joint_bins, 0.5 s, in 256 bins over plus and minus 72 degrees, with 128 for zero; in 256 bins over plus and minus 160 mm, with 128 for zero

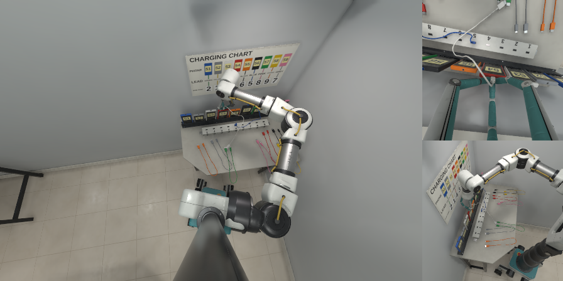R joints 96 15 -99 88 92 -79 -18, 630 43 175, 7 5 -100, 0 100 5, 2, tips 0 -10 198, 6 7 198, -2 0 195. Torso joints 432. Base. Camera 35 6 1082, 35 7 -93, 20 -98 0

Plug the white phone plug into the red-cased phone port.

128 128 128 128 128 128 128 11 128 128 128 128 128 128 127 129 129 128 128 128 128
